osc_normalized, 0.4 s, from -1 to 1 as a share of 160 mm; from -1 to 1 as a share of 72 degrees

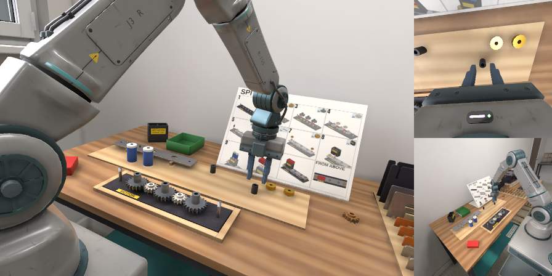R 561 -197 908, 1 0 -100, -1 -100 0, 32. Base. Camera -69 -311 1220, 87 38 -32, 43 -90 9

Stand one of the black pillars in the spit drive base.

[-0.005, 0.006, -0.025, 0.000, 0.000, 0.000, 0.42, 0.000, 0.000, 0.000]
